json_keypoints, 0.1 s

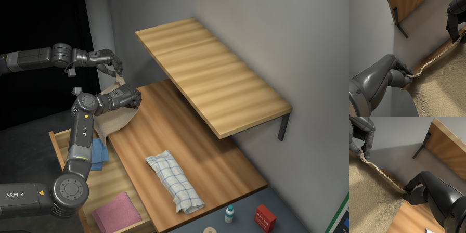R 681 82 881, 55 13 -83, 80 20 56, 0, tips 15 36 125, 24 50 126, 7 51 126, -10 43 56, -22 42 51. L 689 269 884, 55 -13 -83, -80 20 -56, 0, tips 16 -37 125, 24 -51 126, 2 -48 126, -10 -43 56, -22 -42 51. Base. Camera 348 -911 1771, 32 66 -68, 89 -45 -1
{"right": {"points": [614.8, 65.7, 979.6, 672.6, 79.8, 874.9, 688.6, 83.9, 886.2], "thumb": [15.2, 35.9, 125.0], "index": [24.2, 50.5, 125.8], "middle": [7.2, 50.9, 126.0], "ring": [-10.1, 42.7, 55.9], "little": [-21.9, 41.6, 51.1]}, "left": {"points": [623.8, 284.8, 983.3, 681.3, 270.8, 878.4, 697.3, 266.7, 889.7], "thumb": [15.8, -37.1, 125.3], "index": [24.3, -50.7, 125.9], "middle": [2.0, -47.7, 125.5], "ring": [-9.8, -42.6, 55.9], "little": [-22.0, -41.9, 51.0]}, "base": [0.0, 0.0, 0.000]}

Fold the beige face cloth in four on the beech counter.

{"right": {"points": [627.4, 65.5, 969.9, 685.3, 79.6, 865.3, 701.2, 83.7, 876.6], "thumb": [16.6, 56.9, 117.2], "index": [21.0, 39.6, 121.3], "middle": [5.5, 41.2, 120.4], "ring": [-10.6, 42.2, 56.4], "little": [-21.5, 41.7, 51.1]}, "left": {"points": [637.7, 285.2, 971.5, 695.1, 271.1, 866.7, 711.2, 267.1, 877.9], "thumb": [17.1, -58.0, 117.6], "index": [21.5, -40.8, 122.1], "middle": [4.7, -38.7, 120.5], "ring": [-9.9, -42.1, 56.4], "little": [-21.4, -41.1, 51.3]}}
